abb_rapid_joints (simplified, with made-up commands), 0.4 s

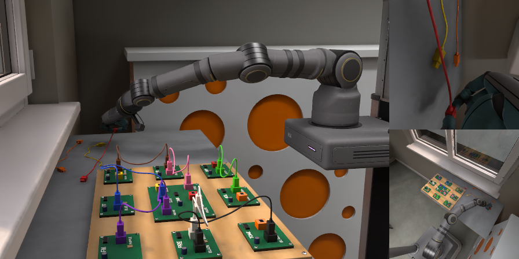R joints -13 81 -51 45 -4 32 12, 689 -199 835, -14 -72 -68, 98 -18 0, 3, tips 15 28 90, 15 49 92, 5 38 53. Torso joints 511. Base. Camera 660 1149 1133, -16 -96 -22, -99 16 -1
MoveAbsJ [-13.2,80.5,-50.5,44.9,-4.1,32.4,11.6], v10, fine, tool0;
g_MoveTo 3.3;
Set_thumb [15.3,27.6,90.2];
Set_index [15.5,49.1,91.8];
Set_middle [5.3,38.0,52.9];
Set_torso [510.8];
Set_base [0.0,0.0,0.0];

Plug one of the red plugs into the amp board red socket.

MoveAbsJ [-14.7,72.2,-52.4,48.2,1.3,35.6,8.3], v150, fine, tool0;
g_MoveTo 0.0;
Set_thumb [15.7,30.8,89.0];
Set_index [16.1,45.1,89.9];
Set_middle [5.4,37.2,53.4];
